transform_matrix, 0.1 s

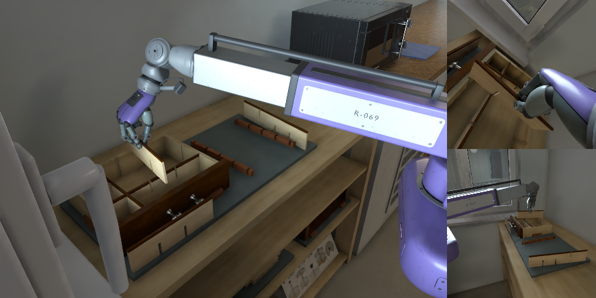R 777 51 183, 2 -10 -99, 49 87 -8, 1, tips 16 40 122, 21 56 121, 4 56 122, -9 32 78, -19 33 70. Base. Camera 273 700 646, 33 -78 -53, -93 -37 -3
matrix: -0.873 0.487 0.023 0.777 0.483 0.870 -0.102 0.051 -0.069 -0.078 -0.995 0.183; gripper: 0.001; thumb: 0.016 0.040 0.122; index: 0.021 0.056 0.121; middle: 0.004 0.056 0.122; ring: -0.009 0.032 0.078; little: -0.019 0.033 0.070
base: 0.000 0.000 0.000

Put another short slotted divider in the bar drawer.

matrix: -0.947 0.322 0.027 0.783 0.318 0.943 -0.097 0.069 -0.056 -0.083 -0.995 0.174; gripper: 0.000; thumb: 0.017 0.057 0.115; index: 0.021 0.049 0.120; middle: 0.004 0.049 0.119; little: -0.018 0.032 0.071
